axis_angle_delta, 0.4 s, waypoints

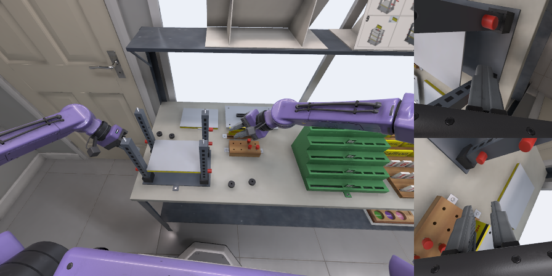R 562 -63 152, 24 62 -75, 45 61 65, 24. L 454 323 117, 3 -57 -82, -5 82 -57, 0. Base. Head 6 52. Camera 125 8 650, 62 6 -78, 10 -99 0

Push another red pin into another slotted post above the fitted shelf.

right position: 2.0 -4.8 -1.9; rotation: -1.00 -0.07 -0.02 31.6
left position: 0.0 0.0 0.0
base: 0.0 0.0 0.0
